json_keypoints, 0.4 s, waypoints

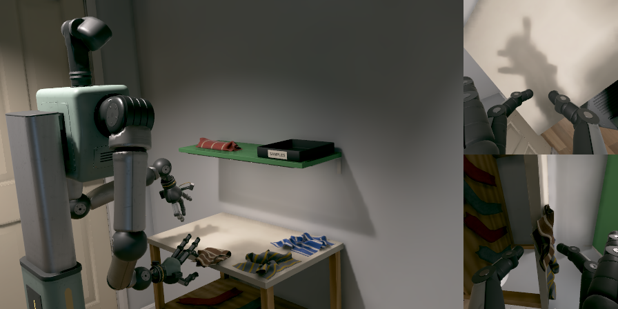R 371 -72 1, 99 3 -13, 13 1 99, 55, tips 0 -38 145, 23 102 130, 0 34 146, -23 99 132. L 519 188 103, 34 0 -94, -71 -65 -26, 25, tips 0 22 145, 23 -103 129, 0 -20 147, -23 -103 129. Base. Camera -614 -1416 701, 66 73 -18, 74 -67 -6
{"right": {"points": [252.5, -75.5, 17.3, 366.5, -72.4, -35.5, 376.3, -72.0, 38.4], "thumb": [0.0, -38.1, 145.1], "index": [23.0, 102.2, 129.6], "middle": [0.0, 34.2, 146.4], "ring": [-23.0, 99.1, 132.3]}, "left": {"points": [478.3, 188.1, 215.5, 503.5, 173.9, 96.9, 535.3, 202.9, 108.6], "thumb": [0.0, 22.1, 144.8], "index": [23.0, -102.7, 129.2], "middle": [0.0, -20.3, 146.6], "ring": [-23.0, -102.6, 129.2]}, "base": [0.0, 0.0, 0.000]}

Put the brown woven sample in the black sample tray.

{"right": {"points": [285.7, -71.9, 13.6, 399.4, -68.8, -41.2, 409.8, -68.3, 36.5], "thumb": [0.0, -39.1, 145.1], "index": [23.0, 103.1, 128.6], "middle": [0.0, 37.2, 146.4], "ring": [-23.0, 101.4, 130.0]}, "left": {"points": [478.5, 188.3, 215.5, 503.7, 174.1, 96.9, 535.3, 203.0, 108.5], "thumb": [0.0, 22.7, 145.5], "index": [23.0, -102.8, 129.2], "middle": [0.0, -19.9, 146.5], "ring": [-23.0, -103.1, 128.7]}}
